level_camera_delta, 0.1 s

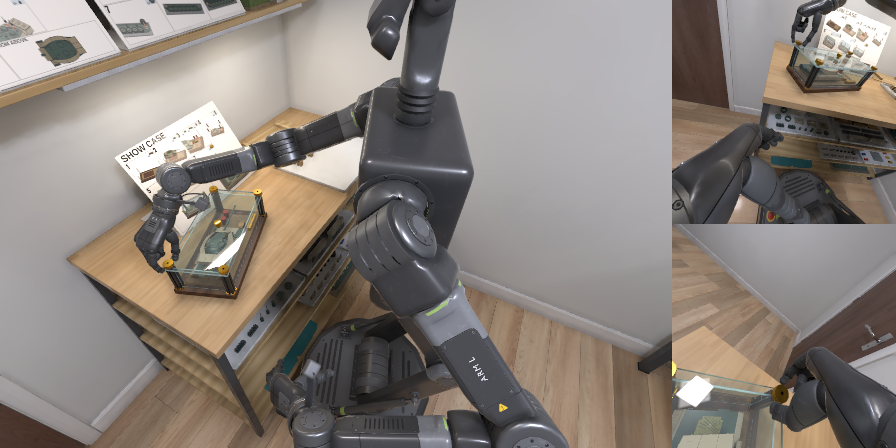R -429 676 545, -4 100 -3, -45 -4 -89, 17, tips 15 25 124, 16 69 126, 6 45 69, -10 42 62, -21 41 56. L -67 750 304, 31 66 69, 95 -21 -23, 96, tips 15 12 123, 21 -106 124, 4 -106 125, -13 -107 122, -28 -104 102. Base. Camera 804, 0 70 71, 100 -1 0

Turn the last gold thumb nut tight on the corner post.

R500500500500500500493t485506500i515494500m500500500r500500500l500500499 B500500500
